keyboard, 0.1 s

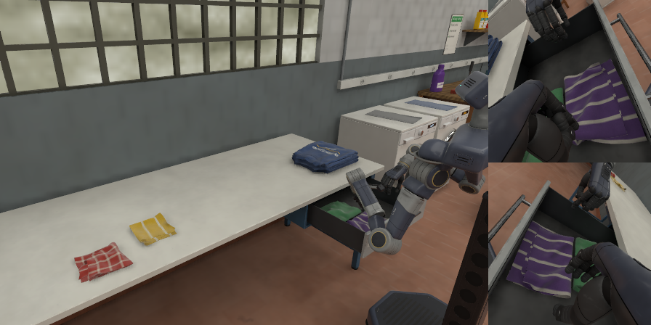R 775 824 1530, -8 99 -8, -88 -10 -46, 49, tips 15 15 125, 21 79 126, 4 79 126, -13 79 122, -27 82 110. L 566 831 1366, 3 100 -3, -58 0 -82, 0, tips 21 -44 80, 18 -45 124, 6 -43 75, -10 -40 66, -22 -39 59. Base. Camera 1611, 0 40 92, 100 0 0

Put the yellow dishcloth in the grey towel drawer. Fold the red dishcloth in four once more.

R> d2 r5 w3 i1 e1 z3 L> a3 r6 w2 q1
